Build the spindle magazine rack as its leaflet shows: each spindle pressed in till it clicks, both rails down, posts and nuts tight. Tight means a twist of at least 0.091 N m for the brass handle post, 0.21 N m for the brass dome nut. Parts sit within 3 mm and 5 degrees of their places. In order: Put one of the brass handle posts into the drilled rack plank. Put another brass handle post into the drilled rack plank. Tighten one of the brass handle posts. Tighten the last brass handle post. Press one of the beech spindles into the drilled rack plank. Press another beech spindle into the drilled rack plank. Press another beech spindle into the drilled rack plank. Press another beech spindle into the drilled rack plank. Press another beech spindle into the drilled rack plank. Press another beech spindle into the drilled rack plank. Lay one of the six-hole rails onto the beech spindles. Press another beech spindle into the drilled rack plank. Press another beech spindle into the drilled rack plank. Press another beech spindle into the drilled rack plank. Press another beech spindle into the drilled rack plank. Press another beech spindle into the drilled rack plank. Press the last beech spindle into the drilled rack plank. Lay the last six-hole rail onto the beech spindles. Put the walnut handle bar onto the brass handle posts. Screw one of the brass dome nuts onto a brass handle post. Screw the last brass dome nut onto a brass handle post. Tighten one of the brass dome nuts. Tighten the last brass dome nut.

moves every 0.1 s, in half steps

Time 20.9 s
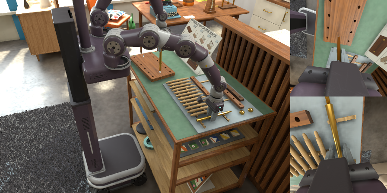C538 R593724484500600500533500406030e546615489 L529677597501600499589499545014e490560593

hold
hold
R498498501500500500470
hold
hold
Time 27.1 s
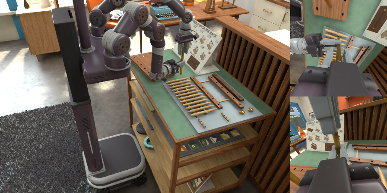C538 R563684575577501564564500423014e513615535 L560670572500600500590500544034e503572579

hold
L498498501499500498466
hold
hold
hold
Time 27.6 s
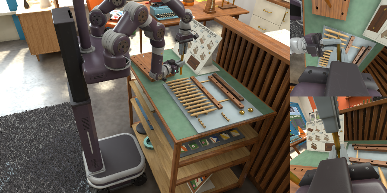C538 R563684575577501564564500423014e513615535 L560670572500600500590500544014e503572579

R497498500500500500520
hold
hold
hold
R495498497
R474498480
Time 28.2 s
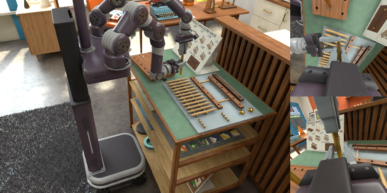C538 R562684575577501564564500423034e513615535 L560670572500600500590500544014e503572579

R455498467498500501500 L495496504
R462492474490498503500 L482494522
R477484493481496505500 L466492548
R485478504472496507500 L452490572
R485474507466494509500 L444490586
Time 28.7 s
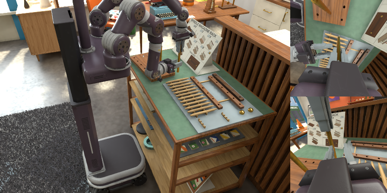C538 R555682570576509564565495424034e511606534 L556669578501600500590499544014e500568584

R483472508463492512500 L440488592
R482472507462492513500 L439488590
R484472505463490512500 L439488587
R483472504463488512500 L440490589
R483472504463486512500 L439490587
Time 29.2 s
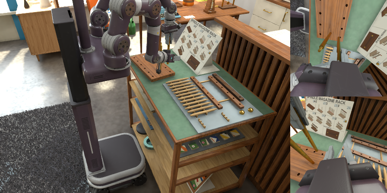C538 R551675572568540562573476435034e507583532 L540667604501600499590499544014e491559597

R484472505464486513500 L436492587
R482472507464486513500 L434494584
R481472508464484513500 L430496585
R480472511466482512500 L428496583
R483474514466480512500 L429496580
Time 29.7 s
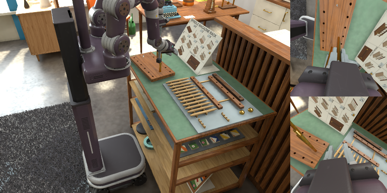C538 R547668574555564554583467455034e500565528 L523666627501600499590499544014e481555608

R483476517467478513500 L429498580
R481478518469478512500 L429498580
R482480519469478512500 L429498580
R482482519472478513500 L433498577
R487488516478482510500 L451498554
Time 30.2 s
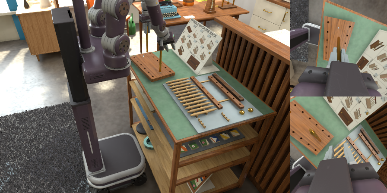C538 R543663579537583542593467482034e496557528 L505666648501600499590499544014e472554619

R492492509485488507500e505488516 L471498531
R495492507489492506500e514482524 L481496521e492504509
R495492507489492506500e513486516 L484496518501500502500e491506508
R492496506488490504500 L481498518
R491492508488490504500 L486496511
